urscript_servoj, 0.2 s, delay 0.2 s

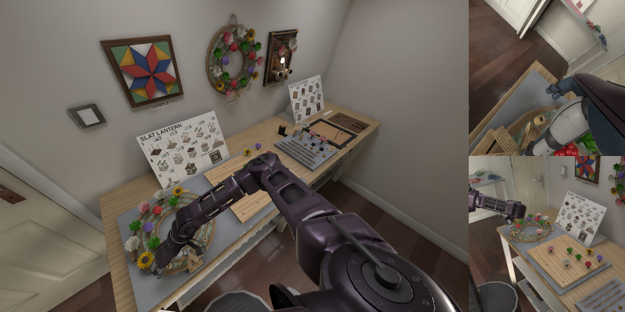R joints 68 20 -111 103 71 -33 -15, 330 87 89, 0 0 -100, -19 98 0, 81, tips 13 -10 103, 20 89 104, 5 90 105, -8 34 55, -18 33 50. Torso joints 785. Base. Head -26 44. Camera 125 -37 710, 65 -31 -70, -44 -90 0
servoj([1.1827, 0.3568, -1.9317, 1.8008, 1.2331, -0.5706, -0.2607])
rq_move(0)
set_thumb([0.013, -0.010, 0.103])
set_index([0.020, 0.089, 0.104])
set_middle([0.005, 0.090, 0.105])
set_ring([-0.008, 0.034, 0.055])
set_little([-0.018, 0.033, 0.050])
set_torso([0.785])
set_base([0.000, 0.000, 0.0000])
set_head([-0.4522, 0.7682])

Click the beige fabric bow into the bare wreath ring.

servoj([1.1729, 0.3419, -1.9617, 1.7612, 1.2412, -0.5321, -0.2817])
set_thumb([0.012, -0.010, 0.103])
set_little([-0.017, 0.033, 0.050])
set_torso([0.784])
set_base([0.000, 0.000, -0.0004])
set_head([-0.4511, 0.7681])
